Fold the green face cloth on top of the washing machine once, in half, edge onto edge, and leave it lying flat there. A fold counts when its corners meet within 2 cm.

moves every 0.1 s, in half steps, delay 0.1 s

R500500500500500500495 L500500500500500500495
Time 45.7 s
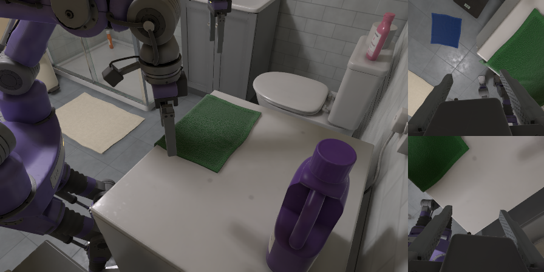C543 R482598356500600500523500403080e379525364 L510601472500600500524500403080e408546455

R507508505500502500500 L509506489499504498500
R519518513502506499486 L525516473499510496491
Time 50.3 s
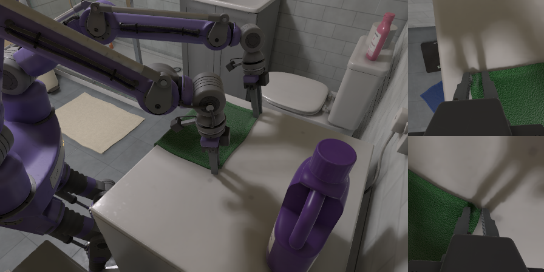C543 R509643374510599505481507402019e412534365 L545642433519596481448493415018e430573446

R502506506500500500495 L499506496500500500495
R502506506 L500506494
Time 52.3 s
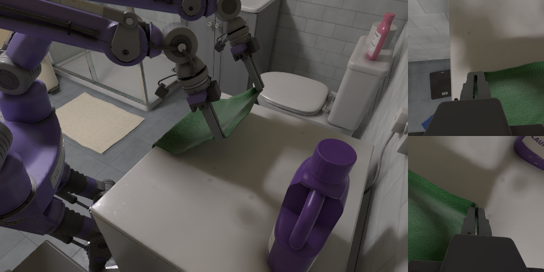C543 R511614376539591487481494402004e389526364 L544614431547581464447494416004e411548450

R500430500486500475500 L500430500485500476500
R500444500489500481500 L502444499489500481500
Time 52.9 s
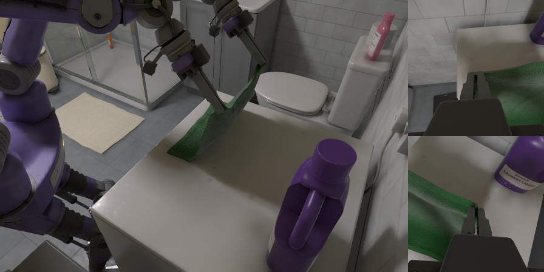C543 R510594376556580478480487403004e377525360 L543594431561566456446494416004e402540451

L500500500
hold
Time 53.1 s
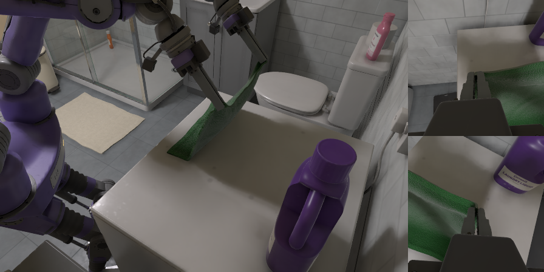C543 R510593376556580478480487403004e377525360 L543593431561566456446494416004e402540451

hold
hold
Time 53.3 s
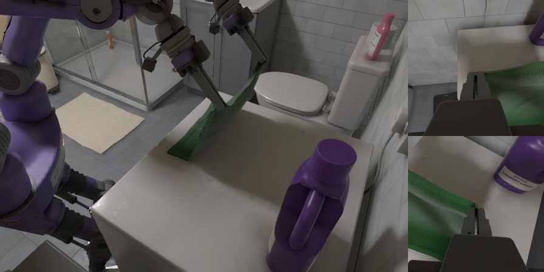C543 R510593376556580478480487403004e377525360 L543593431561566456446494416004e402540451

hold
hold
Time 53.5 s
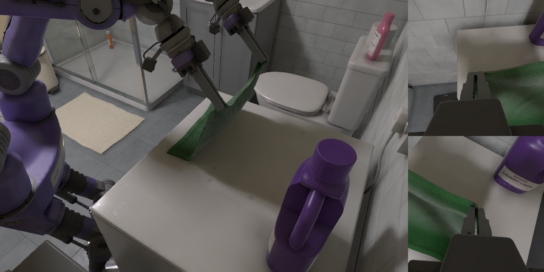C543 R510593376556580478480487403004e377525360 L543593431561566456446494416004e402540451

hold
hold
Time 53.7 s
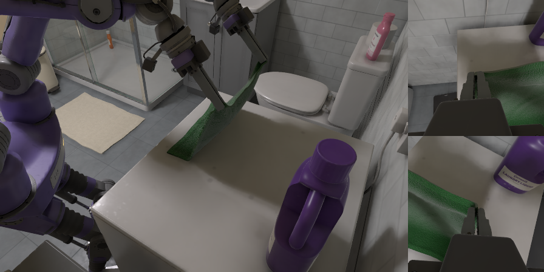C543 R510593376556580478480487403004e377525360 L543593431561566456446494416004e402540451

hold
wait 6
R503516497497500497500 L502514499499500498500
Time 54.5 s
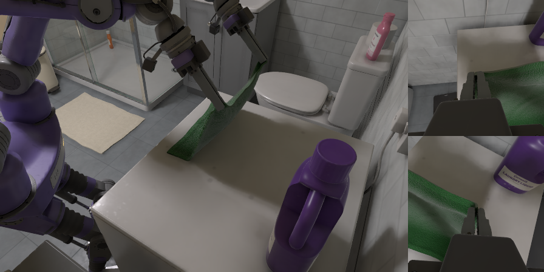C543 R510593376556580478480487403004e377525360 L543593431561566456446494416004e402540451

R508534493496500495500 L503534497496500495500
R509558489492500491500 L503558497494500490500
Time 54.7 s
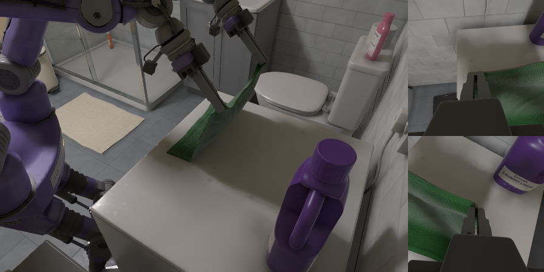C543 R511595376557579477479486403004e377525360 L543595431561565456445494416004e402540451

R511576488490498485500 L500576497491498484500
R502584493490496482500 L493584501490498482500
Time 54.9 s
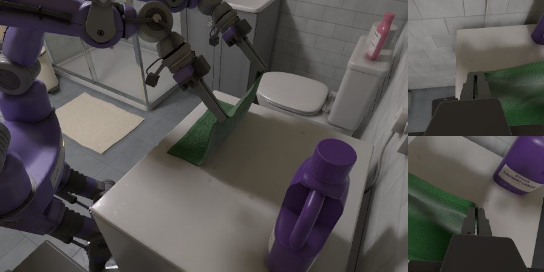C543 R512602375560576474479484404004e379525361 L544602431564561454445494416004e402541451

R490582501489498481500 L484582506490498482500
R474576512489498481500 L472574514489498481500
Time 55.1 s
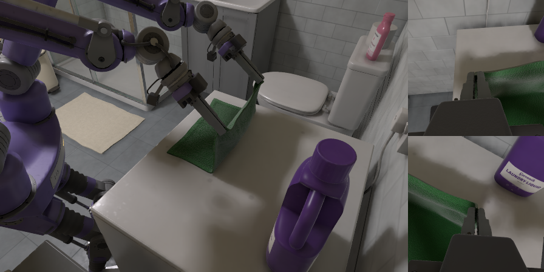C543 R512611374566570473479482404004e381525361 L543611431569554452446495416004e402541452

R457568521489498481500 L460568521489498481500
R445558529489498481500 L448558529489498481500
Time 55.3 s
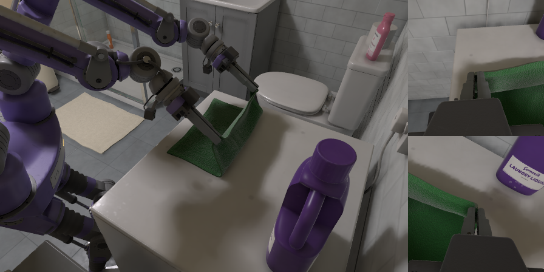C543 R509619376571564470478479405004e384526362 L539619433573547451446495416004e403542453

R440548531490498482500 L441548533490498482500
R444538530491498487500 L442538531493498485500
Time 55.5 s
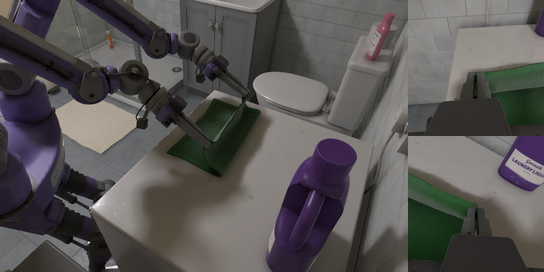C543 R503625379576557468478477405004e386526363 L533625436577539450447496415004e404542454

R450530525492498491500 L448528526494500490500
R457522521 L457522521
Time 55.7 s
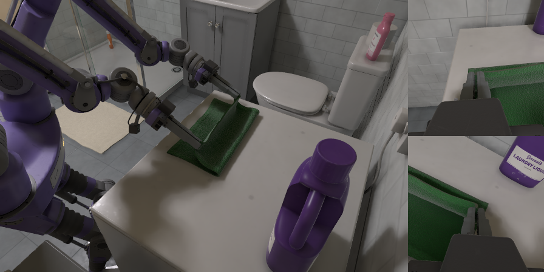C543 R497629382579552467477475406004e389527365 L527628439579533449447496415004e404543456

R466516519499500498500 L468516517
R481508511 L482508510500500500500
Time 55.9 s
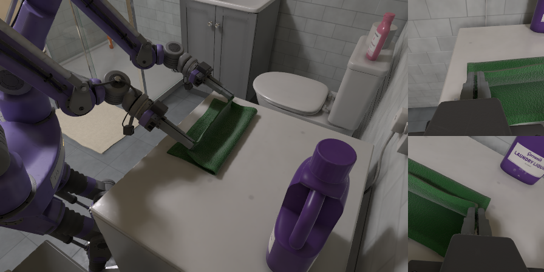C543 R492631384580550467477475406004e391527366 L523631441580532448447496415004e404543457

R494504502
L500502500
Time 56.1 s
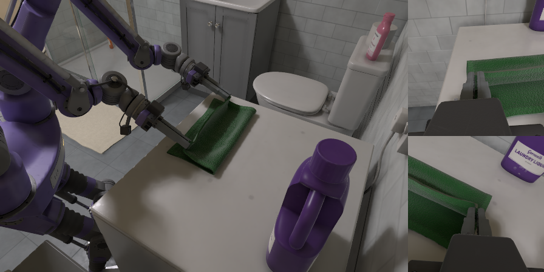C543 R491631385580550467477475406004e392527367 L521631442580532449447496415004e404543458

hold
L500500500
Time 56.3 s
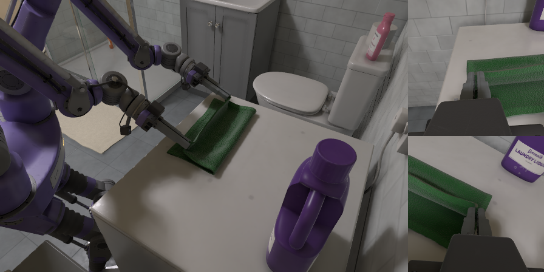C543 R491632385580550467477475406004e392527367 L521631442580532449447496415004e404543458

hold
R491502502 L494502505
R478506508 L481508514
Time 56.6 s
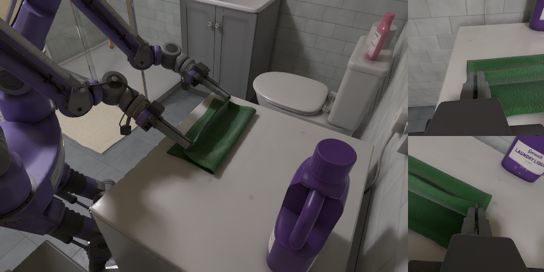C543 R491632385580550467477475406004e392527367 L521631442580532449447496415004e404543458

R468510512 L469510522
R467510510 L469510522
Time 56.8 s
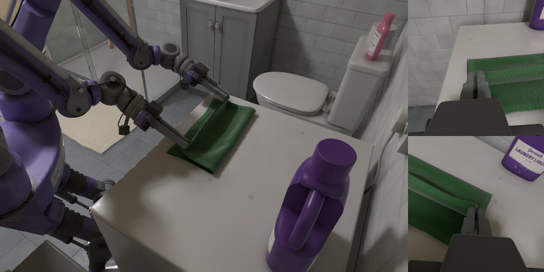C543 R489632386580550467477475406004e392527367 L520632444580532449447496415004e403543459

R475508508500500500515 L477508517500500500514
L491506508
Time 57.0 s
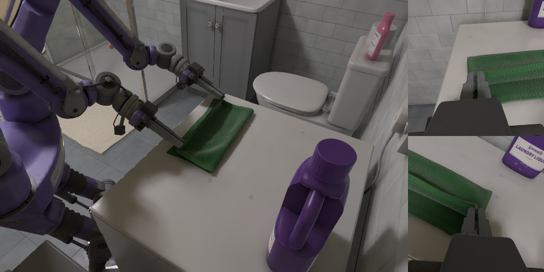C543 R485633387580550467477475406004e392527368 L516633446580532449447496415004e403542460

hold
hold
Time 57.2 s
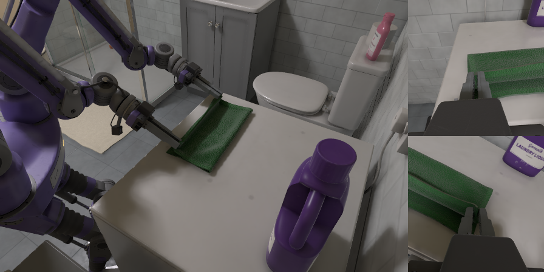C543 R484634388580550467477475406017e392527368 L515634447580532448447496415011e403542460

R494500500500500500518 L498500504500500500518
R485500495 L495500515
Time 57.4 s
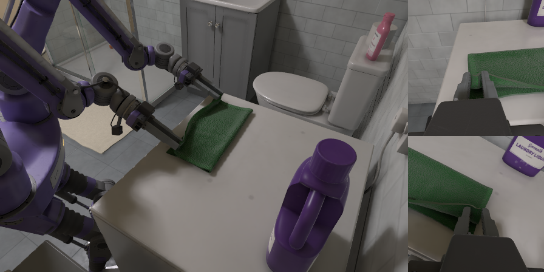C543 R484634388580550467477475406019e392527368 L515634447580532448447496415018e403542460

R476496494501500504520 L490496525503500503520
R468488496506500513500 L485488529508500512500
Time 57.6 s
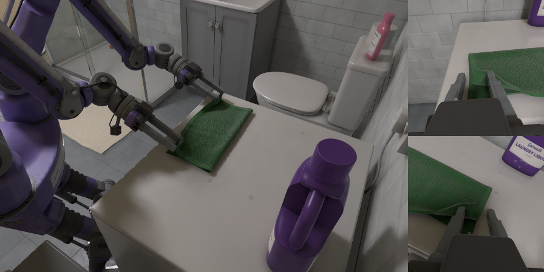C543 R482634387580550467477475406037e391527367 L514634448580532448447496415036e403542461

R462478499508500522518 L481478530513500521518
R460466500511500528500 L476464531515500524500
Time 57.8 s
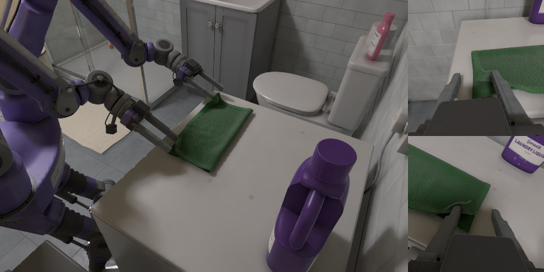C543 R480633387579552468478475406053e386526363 L513633451579534449447496415052e400540461

R461452504512500529514 L475452529518500527514
R464440504513500531500 L477440528519500528500
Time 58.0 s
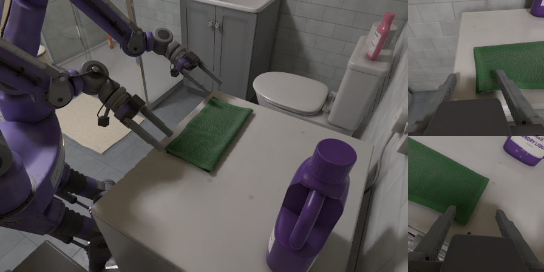C543 R475629387572563470481477405068e376525354 L511629455575545451447496415068e393536459

R469438503512500529500 L480436523518500527500
R479442503510500523500 L485442516514498522500
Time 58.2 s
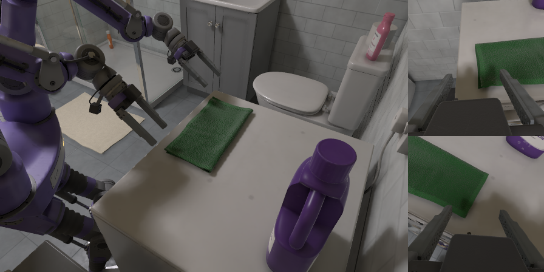C543 R471623388564572474483480404080e365527346 L508623458569557455448496415079e386532456

R489456502506500516500 L491458511510498515500
R496478501502500509500 L497480505
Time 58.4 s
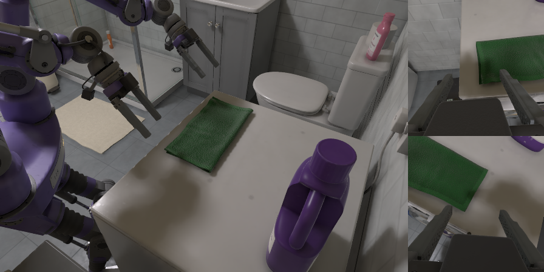C543 R468617388557579477485482403080e359528342 L506616460564565459448497414079e380530454

hold
L502500499
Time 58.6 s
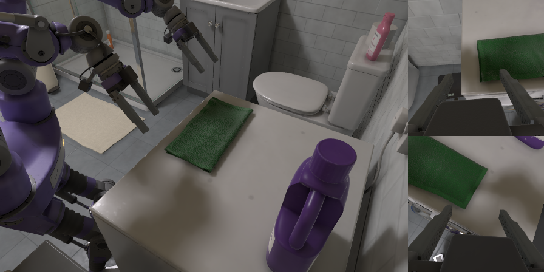C543 R467614388554581478485483403080e357529341 L505614461562568461449497414079e378529453

hold
hold
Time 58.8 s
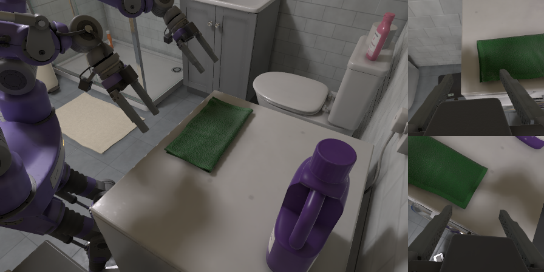C543 R467614388554581477485483403080e357529341 L506614461562568461449497414079e378529453

hold
hold
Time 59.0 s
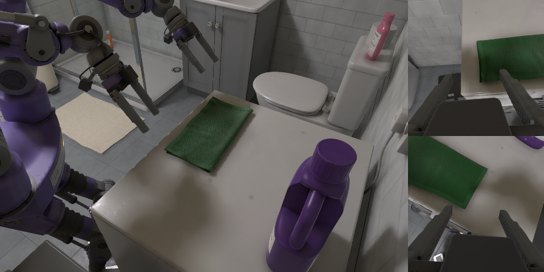C543 R467614388554581477485483403080e357529341 L506614460562567461449497414079e378529453

hold
hold
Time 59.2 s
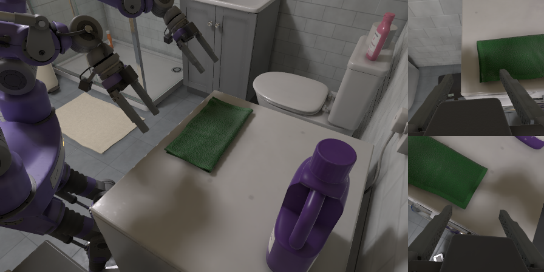C543 R467614388554581477485483403080e357529341 L506614460562567461449497414079e378529453

hold
hold
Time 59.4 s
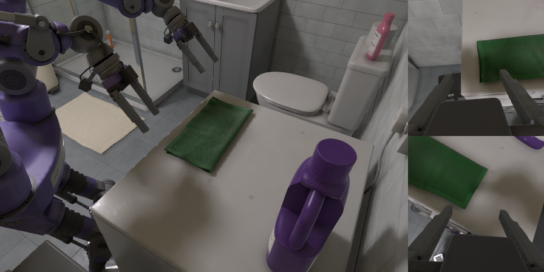C543 R467614388554581477485483403080e357529341 L506614460562567461449497414079e378529453

done
